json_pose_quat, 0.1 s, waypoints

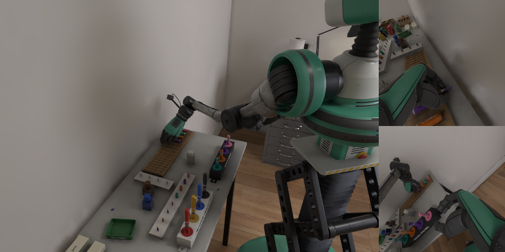R 388 133 103, -45 84 -30, 86 31 -40, 26, tips 15 27 124, 24 67 125, 6 68 125, -10 40 67, -21 39 60. L 498 522 16, 27 31 -91, 76 -65 0, 8, tips 15 -31 125, 16 -63 126, 6 -44 74, -10 -40 67, -21 -39 60. Base. Camera -667 681 840, 82 -20 -54, -24 -97 0
{"right": {"position": [0.388, 0.133, 0.103], "rotation": [0.560, -0.555, -0.586, -0.189], "gripper": 0.026, "thumb": [0.015, 0.027, 0.124], "index": [0.024, 0.067, 0.125], "middle": [0.006, 0.068, 0.125], "ring": [-0.010, 0.040, 0.067], "little": [-0.021, 0.039, 0.060]}, "left": {"position": [0.498, 0.522, 0.016], "rotation": [0.086, -0.890, -0.407, -0.188], "gripper": 0.008, "thumb": [0.015, -0.031, 0.125], "index": [0.016, -0.063, 0.126], "middle": [0.006, -0.044, 0.074], "ring": [-0.010, -0.040, 0.067], "little": [-0.021, -0.039, 0.060]}, "base": [0.000, 0.000, 0.000]}

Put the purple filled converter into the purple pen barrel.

{"right": {"position": [0.388, 0.133, 0.104], "index": [0.023, 0.067, 0.125], "little": [-0.021, 0.039, 0.059]}, "left": {"position": [0.499, 0.522, 0.011], "rotation": [0.089, -0.890, -0.405, -0.189], "middle": [0.007, -0.043, 0.074], "ring": [-0.010, -0.040, 0.066]}, "base": [-0.001, 0.000, 0.001]}
